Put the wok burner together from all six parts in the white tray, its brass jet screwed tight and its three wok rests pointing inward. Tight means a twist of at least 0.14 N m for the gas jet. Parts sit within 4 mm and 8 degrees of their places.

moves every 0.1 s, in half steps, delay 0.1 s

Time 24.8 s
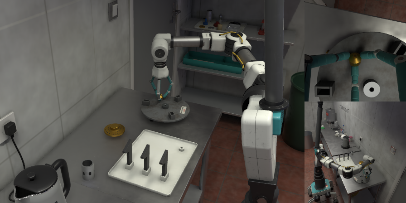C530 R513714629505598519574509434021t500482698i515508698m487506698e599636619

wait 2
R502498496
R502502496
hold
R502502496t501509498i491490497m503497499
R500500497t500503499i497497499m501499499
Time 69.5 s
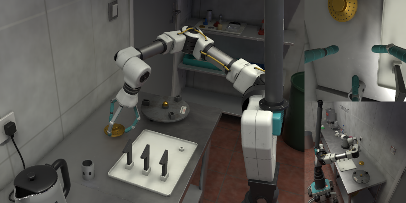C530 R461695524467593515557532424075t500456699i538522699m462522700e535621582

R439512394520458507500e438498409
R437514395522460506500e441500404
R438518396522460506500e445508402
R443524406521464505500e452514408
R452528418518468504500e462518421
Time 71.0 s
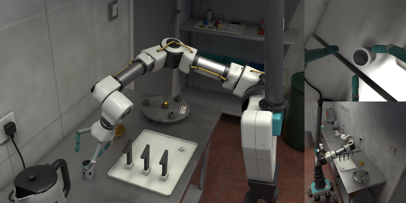C530 R440705492456587520580549465075t500456699i538522699m462522700e518623552

R500552500i496498500
R502558499t500504500i495497500m505497499
R502552499t500501500i498499500m501500500
R500538497
R502526496
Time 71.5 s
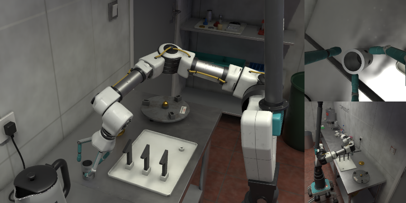C530 R439716492456587519580548465064t500461699i533519699m467519700e517629552

hold
hold
hold
Rt500502500i498499500m503498500
Rt500505500i496498500m505497500
hold
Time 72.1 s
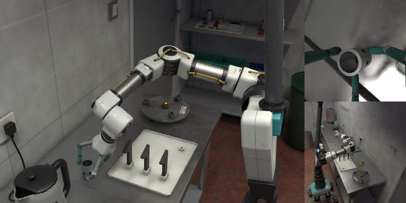C530 R439717492456587519580549465060t500463699i532518699m469518700e516630552

Rt500505500i496498500m505497500
Rt500505500i496497500m505497500
Rt500499500i496497500m505497500
Rt500498500i496497500m505497500
Rt500504499i496498499m505497498
Rt500511498i489495497m511494496
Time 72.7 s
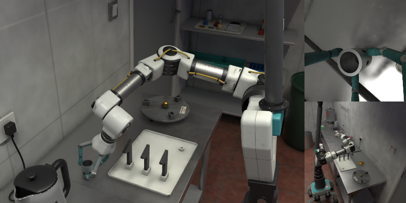C530 R439717492456587519580548465050t500466699i527515700m475514700e516630552

Rt500516497i482491495m517490494
R502496499i481490494m519490494
R500486500
R500476500t500510497i481490494m519490494
R500464497t500509498
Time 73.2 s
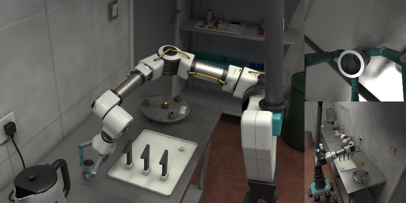C530 R439717493456588519580548465044t500473698i526514699m475513699e517630552

R502464496i481491495m520491495
R500472497
hold
Ri480492495m519492495
hold
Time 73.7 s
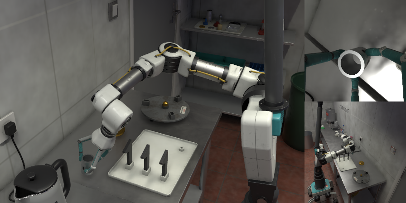C530 R439711493456587519580549465044t500472698i526514699m476514699e517627552

Ri480493495m520493494
R503496498
R508488507
R516478518499502498500
R533466548499506498500t500508498i480494495m519493495
R550462575498508497500
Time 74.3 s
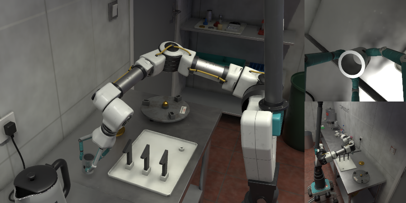C530 R441709495456588519580548464044t500473698i526515699m476515699e519625556

R565464598499510496500
R575468609499510496500e560474602
R578474612499510496500m520494494e568476602
R576476613499510496500
R576480613499510496500
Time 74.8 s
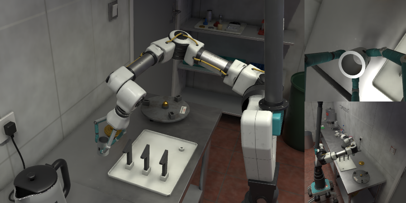C530 R455703517459589521578546458044t500474698i526516699m476515700e533620578

R576480613499510496500
R578482612499510496500t500507499i480494495m520494494
R576482613498512494500e598502589
R576484613498512494500e605504584
R576484613499510496500t500506498i480494494e611508580
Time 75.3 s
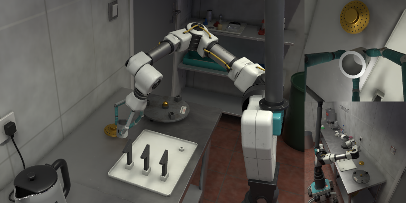C530 R472699542463590523576543451044t500474698i526516699m476516700e553619598

R578486612499510496500e619512576
R576486613499510496500t500505499i479494494e623514568
R577486615498512497500m521494494
R576488613498510497500
R576490613498510497500
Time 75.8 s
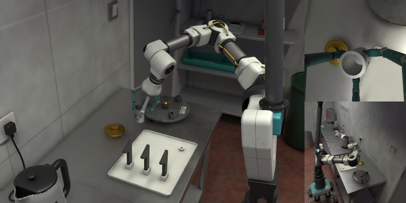C530 R489697568467591523573541445044t500474698i526516699m476516700e581623613

R574490614499510496500i479495494
R577490615499512496500t500505499
R577494615499512496500
R576500613498510497500e621542512
R574506610498510497500e612542504
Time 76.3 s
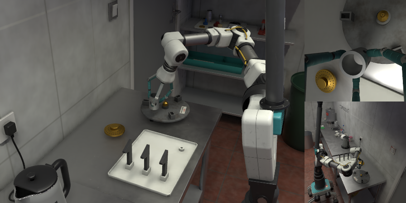C530 R506696594471593524569538439044t500474698i526517699m476516700e608632619

R562522591498508497500e592540499
R548538569500508497500e568538497
R529542539e539526499
R513532515502502499500
R504518499
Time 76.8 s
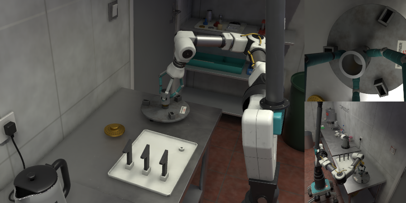C530 R518703610474593524567536435044t500474698i526517699m476516700e622638618

hold
hold
hold
R500496500t500504499
R498498501
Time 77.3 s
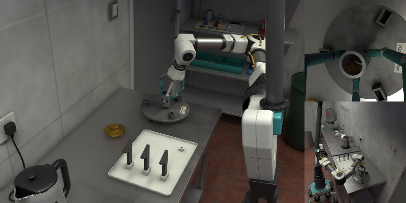C530 R518705611474593524567536435044t500474698i526517699m476516700e622639618

R498502501
R499508498
R500510497
R500508497
hold
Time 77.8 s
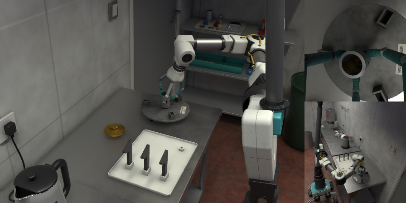C530 R517707611474593524567536435044t500474698i526517699m476516700e622639618

hold
hold
R502502496
R502506496
R500508497
R502508499t500503499i484496496m516496496
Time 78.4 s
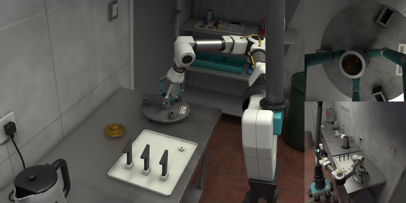C530 R517708611474593524567536435044t500474698i526517699m476516700e622639618

Rt500501500i495498499m505499499
Rt500499500i501500500m499500500
R500498497i501501500m499501500
Rt500498500i501501500m499501500
Rt500497500i501502500m499501500
Rt500494500i505503500m495503500
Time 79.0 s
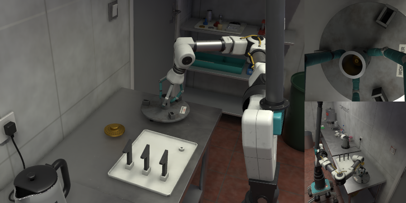C530 R517709611474593524567536435050t500471698i528518699m474517700e622640618

Rt500491501i507503500m493503500
Ri505501500
Rm497500500
Rt500498500i500499500
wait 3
R500482497t500505500i496498500m503498500
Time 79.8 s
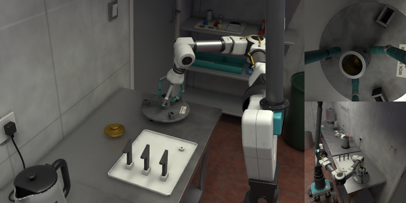C530 R517709611474593524567536435065t500461699i534520699m467519700e622640618

R499462496t500504500i495497500m506496499
R492432489499500498500t500501500i499499500m502499500
R479414478t500502500i498499500m503498500
R450418460495500496500t500501500i499500500m499500500
R423438440494500495500i498499500e402446495
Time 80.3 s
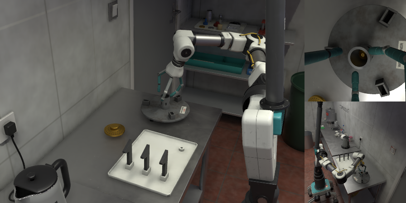C530 R514696608475594523567534434056t500466699i531518700m471516700e617635619

R403464425490500493500m499501500
R395480418490500493500
R394490417490500493500
R393496415491500494500
R394502414491500494500e375482466
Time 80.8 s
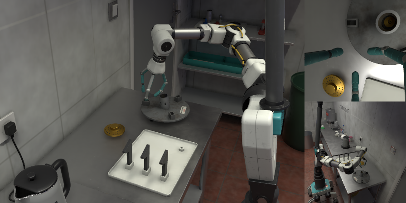C530 R492692591481597516569525432056t500466699i530517700m470517699e587625615

R395506416489500496500e380486459
R397512417489500496500e384494454
R395520418489500496500e385504448
R400536422491500494500
R409548428491500494500
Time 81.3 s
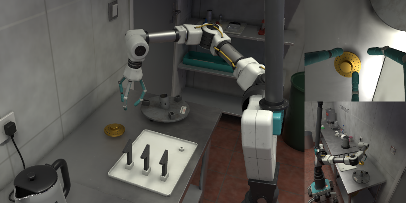C530 R469696573486599508570516430056t500466699i530517700m470517699e560623604

R430562442492500496500
R450564460493500498500
R473554477494500499500
R487534490
R496516495
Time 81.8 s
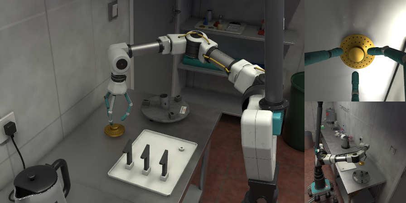C530 R458709565489599503570510429056t500466699i530517700m470517699e548630598

hold
hold
hold
R502506499t500502500i498498500m502499500
R500516497t500505500i496497500m504497500
R500528497t500501500i499499500m501499500
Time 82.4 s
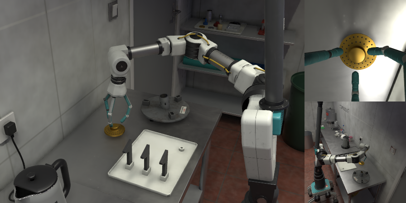C530 R458710565489599503570510429054t500467699i529516700m471517699e548631598

R500534497t500505499i493496498m507496498
R503530498t500501500i499500500m501499500
R503522498t500506499i493496499m507496499
Rt500499501i502501501m498501501
R500502497
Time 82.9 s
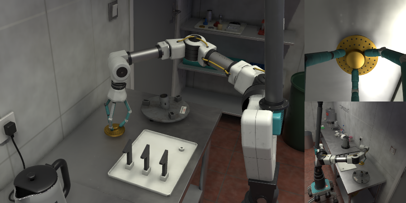C530 R458717565489599503570510429040t500473699i522513699m477513699e548634599

Ri503502501m497502501
Rt500505500i496498500m504498500
Rm504498500
Rt500505500m504498500
Rt500505500i499500500m500501500
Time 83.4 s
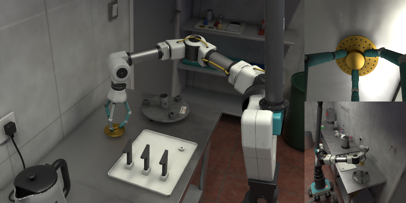C530 R458717565489599503570510429038t500475700i522513700m478513700e548634599

Rt500504499i495497499m505497499
Rt500510497i487492496m513492496
Rt500515495i479488493m521487493
Rt500516494i478488492m521487492
R500490497t500516495
R500478497t500515495
R500466497
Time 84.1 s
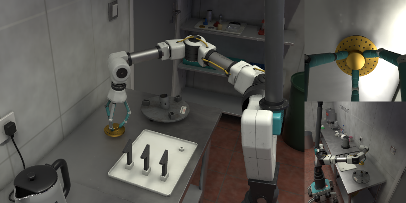C530 R458717565489599503570510429034t500478699i520512699m479512699e548634598

R502458496m521488492
R503460498
hold
R500486497500502500500
hold
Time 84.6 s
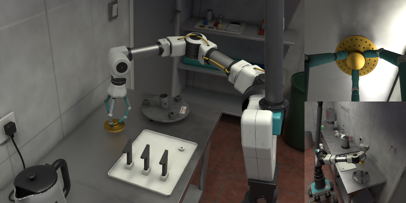C530 R458711565489599503570510429034t500478698i521512699m479513699e548632598

hold
hold
R508484501
R516472508500504500500
R538454524500510500500
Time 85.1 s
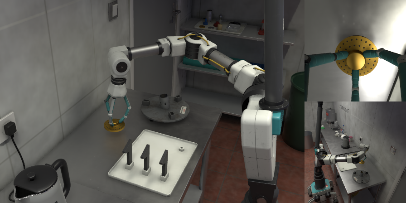C530 R459709565489599503569510428034t500478698i521512699m479513699e549631599

R559442543500516500500e555476534
R581440559499520498500e579476546
R593442568499522498500e590476548
R599450573499524498500
R600452575499524498500
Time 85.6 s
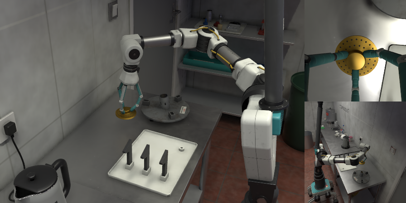C530 R475698578489599504558510419034t500478698i521512699m479513699e566626608

R602456574499524496500
R602458574499524496500
R602460574499524496500
R603462576499524498500
R603466576499524498500e608514522
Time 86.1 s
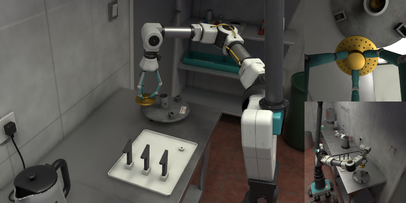C530 R498690595491600505542508410034t500478698i521512699m479513699e590626616

R601472577499524498500t500514496i478489492m522488492e603518516
R594486570499522498500e594518510
R581500559500518497500e579528509
R554512540500512497500e554524505
R531514519500508497500
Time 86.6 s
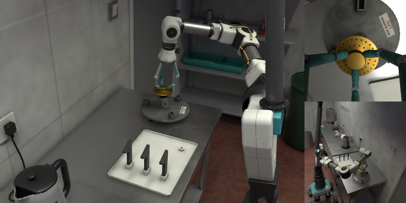C530 R517689610492600505528507404034t500478698i521512699m479513699e609631618

hold
R503502498
hold
hold
hold
R500496497
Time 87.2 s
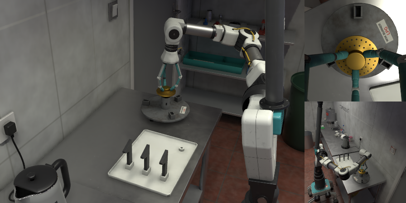C530 R518691611493600505527507404034t500478698i520512699m479513699e610632619

R500498497
R502502496501500502500
R502506496
R502508496
R500506497
hold
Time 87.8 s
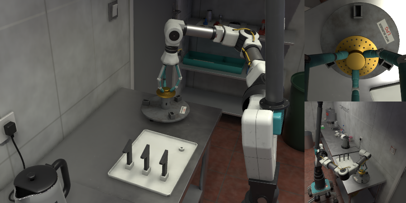C530 R518693611493600506526507404034t500478698i520512699m479513699e611633619

Rt500513497
hold
hold
R502498496
R502500496
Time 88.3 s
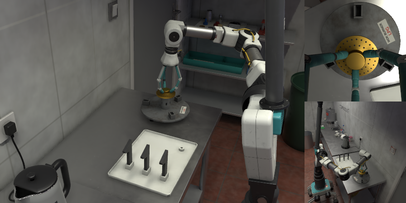C530 R518693611493600506527507404034t500478699i520512699m479513699e611633619

R502504496
R500504497t500510497i483492494m517491494
R500504497t500503499i494497498m506497498
Rt500499500i501500500m499500500
Rt500499500i501501500m499500500
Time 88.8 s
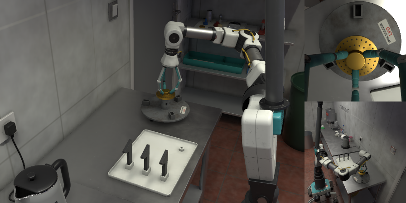C530 R518695611493600506527507404036t500477699i521513699m479513699e611633619

Rt500498500i501501500m498501500
Rt500498500i501501500m498501500
Rt500497500i502501500m497502500
Ri502501500m499501500
Rt500498500m499500500
Rt500498500
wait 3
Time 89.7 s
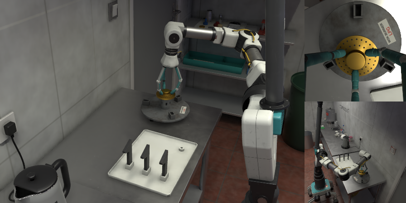C530 R518695611493600506527507404045t500471699i525515699m475515700e611633619

R502484496t500501500i498499499m502499499
R500470490500498500500t500506499i491495498m509495498
R489452466500492500500t500501500i498499500m502499500
R478446437499484498500t500506498i492495498m508495498
R467450405500478497500t500498501i504502501m496502501e444464492
R459462384500474497500i504502501e433462490
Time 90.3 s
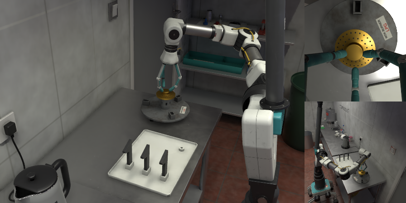C530 R516688605493600505532507406031t500476698i518511698m482510698e606629618

R455474372500472497500e423464487
R455482369499470496500e414466481
R455488369499470496500
R455490369499470496500
R455490369499470498500
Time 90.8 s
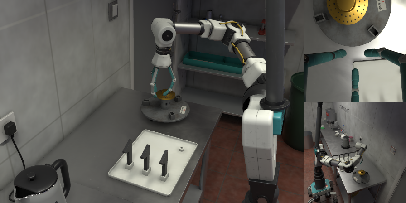C530 R506683578495600504552506415041t500473699i523514699m477513699e586621614

R455492369499470498500
R455492369499470498500e406476457
R454494370498472497500e404478451
R455496369498472497500e404480444
R453498368498472497500e403486440
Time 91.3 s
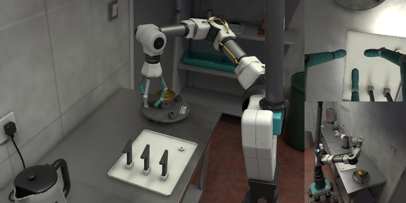C530 R496682549497600503570504428041t500473699i523514699m476513699e563615603

R454500367497470500500e407490435
R455500369497470500500
R457504370497470500500
R456508373499470498500
R459516384499474498500
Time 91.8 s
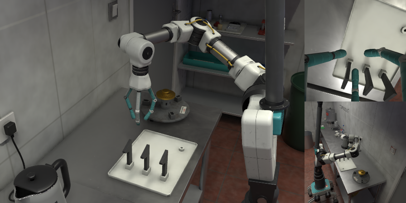C530 R485683521499600501584502446041t500473699i523514699m476513699e542613586

R465522399497478500500
R478524429498484501500
R486520458498490501500
R496510481
hold
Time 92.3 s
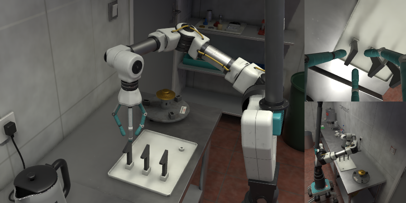C530 R479687504499600500591501458041t500473699i523514699m476513699e532615576

hold
hold
R502510499
R500526500t500503500i498499500m502499500
R500544500t500505500i496498500m504498500
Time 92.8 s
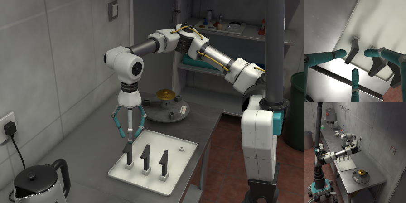C530 R479689504499600499591501458041t500473699i523514699m477513699e532616576

R499550498t500505500
R500544497t500504500i496498500m504498500
R502530496t500504499i496497499m504498499e497512502
R502514496t500510497i487492496m513493496
R502504496t500502500i498499500m502499500
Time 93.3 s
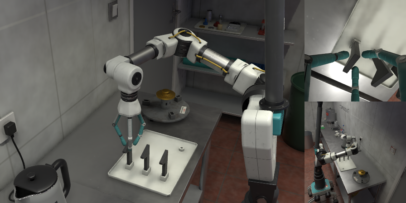C530 R479698504499600500591500458026t500481699i517510699m483510699e531620576

R500500497t500497502i503502502m497501502
Ri505502502m497501502
Rt500498500m505497501
Rt500505499i495497499m504498499
Rt500514496i484491495m513492495
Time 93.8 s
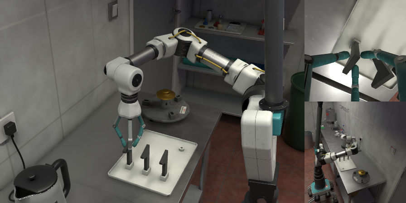C530 R479699504499600500591501458023t500480700i516509699m487507699e531620576

Rt500504500i497498500m502498500
Rt500498500i503502501m501498501
Rt500498501i506502502m500498502
Rt500507498i493495498m505496498
Rt500516495i481488493m516490493
